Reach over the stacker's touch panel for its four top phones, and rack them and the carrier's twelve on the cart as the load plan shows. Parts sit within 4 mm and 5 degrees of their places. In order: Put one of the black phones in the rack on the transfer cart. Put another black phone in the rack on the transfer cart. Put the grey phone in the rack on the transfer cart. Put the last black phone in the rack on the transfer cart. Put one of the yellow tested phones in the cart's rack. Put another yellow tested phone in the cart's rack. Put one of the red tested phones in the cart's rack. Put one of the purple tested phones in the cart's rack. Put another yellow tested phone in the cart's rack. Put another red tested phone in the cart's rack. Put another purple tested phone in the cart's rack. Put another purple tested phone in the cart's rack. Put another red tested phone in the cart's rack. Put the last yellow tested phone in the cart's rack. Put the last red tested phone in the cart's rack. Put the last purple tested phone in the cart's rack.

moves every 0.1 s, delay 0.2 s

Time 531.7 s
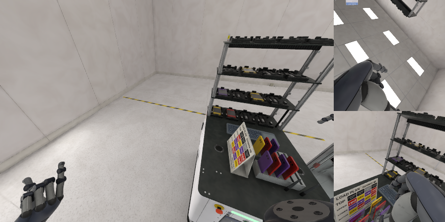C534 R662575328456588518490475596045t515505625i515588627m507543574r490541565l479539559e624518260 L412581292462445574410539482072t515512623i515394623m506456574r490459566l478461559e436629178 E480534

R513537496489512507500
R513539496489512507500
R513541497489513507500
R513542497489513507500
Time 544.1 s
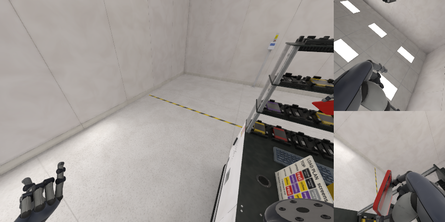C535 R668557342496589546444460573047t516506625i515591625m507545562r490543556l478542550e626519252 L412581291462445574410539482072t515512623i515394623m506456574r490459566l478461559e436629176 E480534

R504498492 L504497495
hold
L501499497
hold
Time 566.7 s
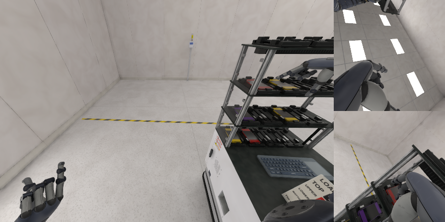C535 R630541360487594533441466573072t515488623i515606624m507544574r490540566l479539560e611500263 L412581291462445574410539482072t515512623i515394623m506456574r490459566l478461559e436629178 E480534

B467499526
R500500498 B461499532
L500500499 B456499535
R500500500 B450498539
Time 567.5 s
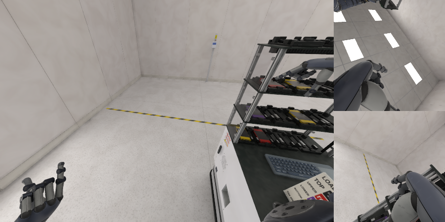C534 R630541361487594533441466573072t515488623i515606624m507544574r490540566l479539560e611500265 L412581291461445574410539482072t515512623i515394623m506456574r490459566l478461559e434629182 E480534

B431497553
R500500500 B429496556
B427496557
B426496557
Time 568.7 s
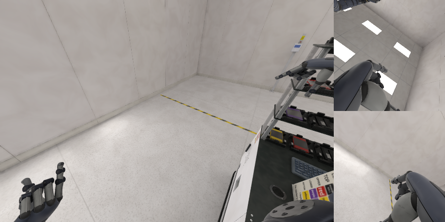C534 R630541361487593533441466573072t515488623i515606624m507544574r490540566l479539560e611500265 L412581291462445574410539482072t515512623i515394623m506456574r490459566l478461559e434629183 E480534

R501501502 B449497540
B454498534
B460498529
B466499525
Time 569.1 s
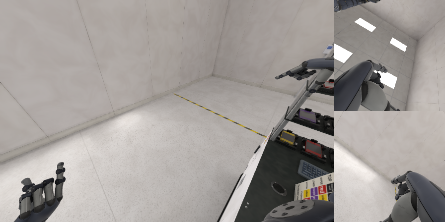C534 R630541361487593533441466573072t515488623i515606624m507544574r490540566l479539560e611500265 L412580291462445574410539482072t515512623i515394623m506456574r490459566l478461559e434629181 E480534

R500500501 L500500502 B472499520
R500500501 B479499515
R501501501 L500501503 B486499511
B493499506
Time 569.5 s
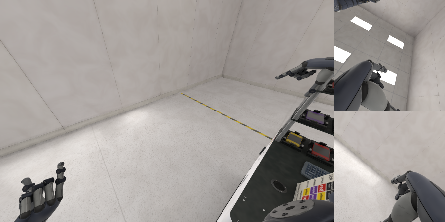C534 R630541361487593533441466573072t515488623i515606624m507544574r490540566l479539560e611500265 L412580292462445574410539482072t515512623i515394623m506456574r490459566l478461559e435629180 E480534

hold
hold
R499500501
hold
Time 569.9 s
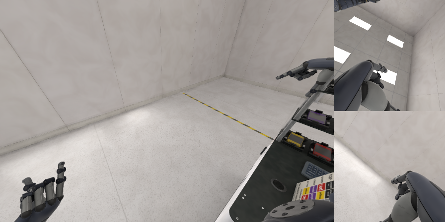C534 R630541361487593533441466573072t515488623i515606624m507544574r490540566l479539560e611501264 L412581292462445574410539482072t515512623i515394623m506456574r490459566l478461559e436629178 E480534

hold
hold
hold
L500500500
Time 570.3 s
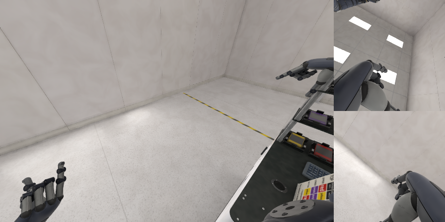C534 R630541360487593533441466573072t515488623i515606624m507544574r490540566l479539560e611501264 L412581292462445574410539482072t515512623i515394623m506456574r490459566l478461559e436629178 E480534

hold
B500500500
hold
B500500499
B501500493
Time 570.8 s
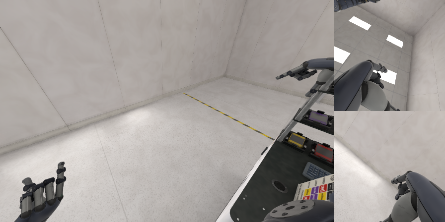C534 R630541360487593533441466573072t515488623i515606624m507544574r490540566l479539560e611500264 L412580292462445574410539482072t515512623i515394623m506456574r490459566l478461559e436629178 E480534

B502500481
R501500500 L500500501 B503500468
R502500499 L501500501 B505500457
B506500447
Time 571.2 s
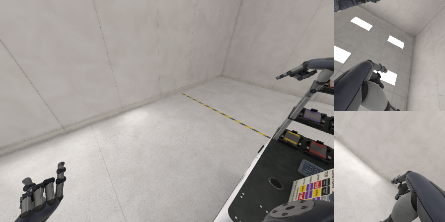C534 R630541360487594533441466573072t515488623i515606624m507544574r490540566l479539560e611500265 L412581291461445574410539482072t515512623i515394623m506456574r490459566l478461559e437629177 E480534

R501500499 B507500439
B507500432
B508499427
R501500499 L501499500 B508499423
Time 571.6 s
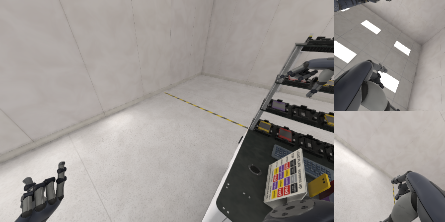C534 R631541360487593533441466573072t515488623i515606624m507544574r490540566l479539560e610501266 L412581292462445574410539482072t515512623i515394623m506456574r490459566l478461559e437629176 E480534

B508499423
B507499425
B507499428
B507499433
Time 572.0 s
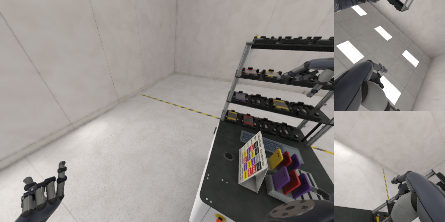C534 R631541360487593533441466573072t515488623i515606624m507544574r490540566l479539560e610501266 L412580292462445574410539482072t515512623i515394623m506456574r490459566l478461559e437629176 E480534

B506499441
L499501500 B505499451
R498500501 B504499461
L499500499 B502499472
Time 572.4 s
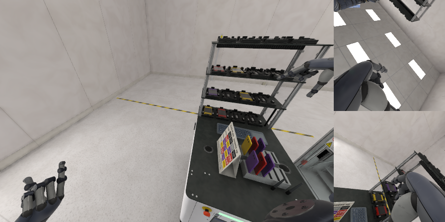C534 R631541360487593533441466573072t515488623i515606624m507544574r490540566l479539560e611501265 L412580292462445574410539482072t515512623i515394623m506456574r490459566l478461559e437629177 E480534

B501499485
R498499500 L499500498
hold
hold
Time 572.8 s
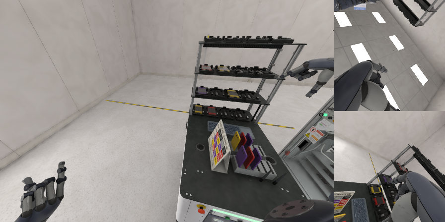C534 R631541360487593533441466573072t515488623i515606624m507544574r490540566l479539560e611501264 L412580292461445574410539482072t515512623i515394623m506456574r490459566l478461559e436629178 E480534

hold
hold
B500500500
hold
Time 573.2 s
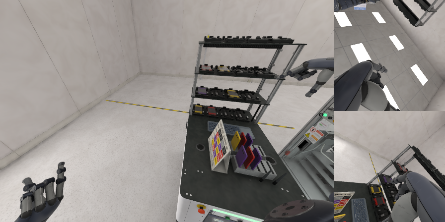C534 R630541360487593533441466573072t515488623i515606624m507544574r490540566l479539560e611500263 L412581291462445574410539482072t515512623i515394623m506456574r490459566l478461559e436629178 E480534

hold
hold
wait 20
R508515498497503505500
R516532497495506509500
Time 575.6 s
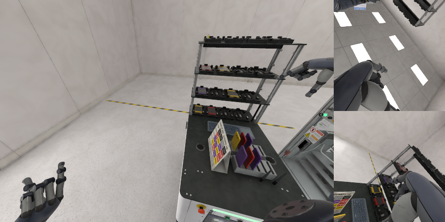C534 R630541360487593533441466573072t515488623i515606624m507544574r490540566l479539560e611500263 L412581292462445574410539482072t515512623i515394623m506456574r490459566l478461559e436629178 E480534

R523544496493508513500
R526549496492509514500
R526551496491509515500
R525551496491510515500
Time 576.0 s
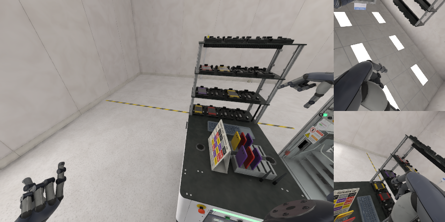C534 R637555359476593527453464581072t515488623i515606624m507544574r490540566l479539560e616506265 L412581292462445574410539482072t515512623i515394623m506456574r490459566l478461559e436629178 E480534

R523550496491510514500
R521549497491511513500
R520548498491511513500
R519548499491511513500
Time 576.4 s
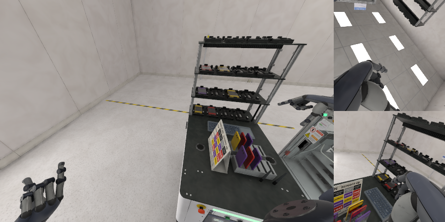C534 R647577357459589520473468591072t515488623i515606624m507544574r490540566l479539560e623521271 L412581292462445574410539482072t515512623i515394623m506456574r490459566l478461559e436629178 E480534

R516546500491512512500
R513544502490512511500
R509541504489513510500
R504538507488513509500
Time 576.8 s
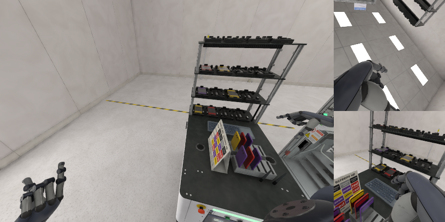C534 R654597356446582517495477597072t515488623i515606624m507544574r490540566l479539560e627537277 L412581291462445574410539482072t515512623i515394623m506456574r490459566l478461559e436629178 E480534

R497531511487512507500
R489525516485511504500
R479516522484509501500
R471512524484506500500
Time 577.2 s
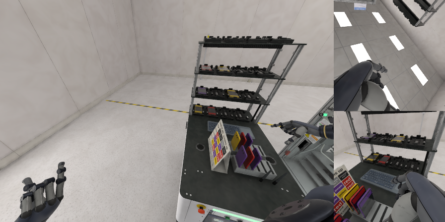C534 R654612360438577512515496599072t515488623i515606624m507544574r490540566l479539560e628548282 L412581292462445574410539482072t515512623i515394623m506456574r490459566l478461559e436629178 E480534

R475521518489503499500
R483534510495501499500
R490539504
R494534502
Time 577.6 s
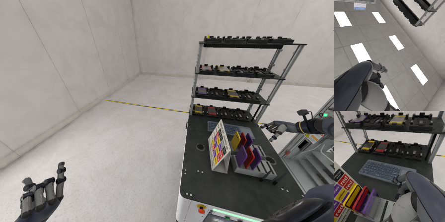C534 R645620368438579502522515596072t515488623i515606624m507544574r490540566l479539560e627550284 L412581292461445574410539482072t515512623i515394623m506456574r490459566l478461559e436629178 E480534

R496520501
hold
hold
hold
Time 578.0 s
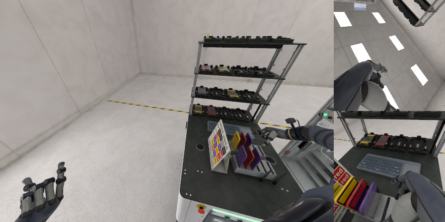C534 R642632369438579501522516596072t515488623i515606624m507544574r490540566l479539560e626560285 L412580291462445574410539482072t515512623i515394623m506456574r490459566l478461559e435629178 E480534

hold
R501501500
hold
hold
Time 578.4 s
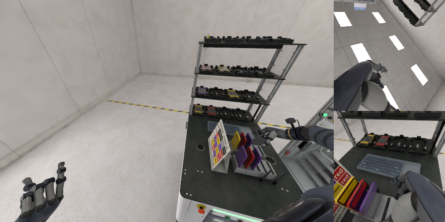C534 R642632369438579501522516596072t515488623i515606624m507544574r490540566l479539560e627560285 L412581292462445574410539482072t515512623i515394623m506456574r490459566l478461559e436629178 E480534

hold
hold
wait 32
R492510501
R483521503
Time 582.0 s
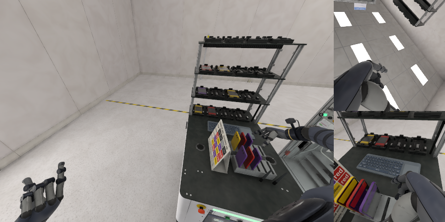C534 R642632369438579501522516596072t515488623i515606624m507544574r490540566l479539560e627560285 L412581292462445574410539482072t515512623i515394623m506456574r490459566l478461559e436629178 E480534

R479527503
R480526502
R483522500
R486517498
